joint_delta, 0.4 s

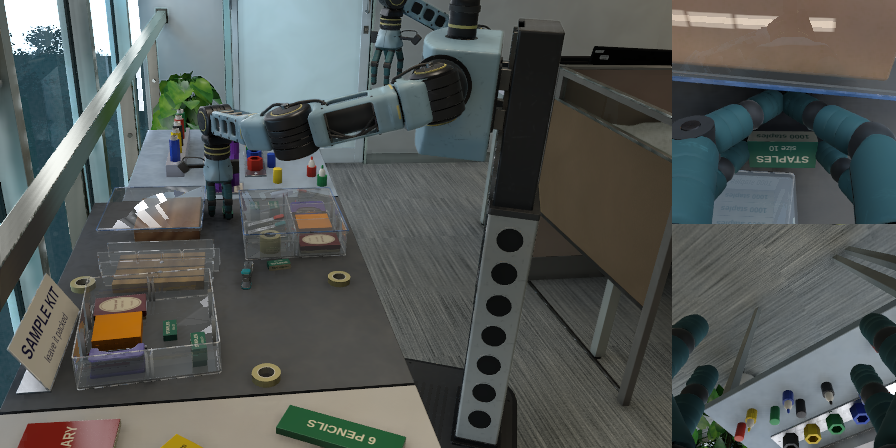R joints 118 107 -89 135 105 -115 -49, 271 -389 1061, 0 0 -100, 17 98 0, 90, tips 19 -53 131, 19 53 131, -19 53 131, -19 -53 131. L joints 72 20 -85 63 -105 82 -20, 567 123 820, 0 0 -100, 46 -89 0, 0, tips 19 6 130, 19 -7 131, -19 -30 131, -19 28 131. Torso joints 682. Base. Camera -32 1424 1451, 21 -88 -42, -97 -25 4

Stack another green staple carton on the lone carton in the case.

Rt500500500m500500500r500499500 L549537524564526565544500t500498500i500503498m500505500r500495499 B500500500
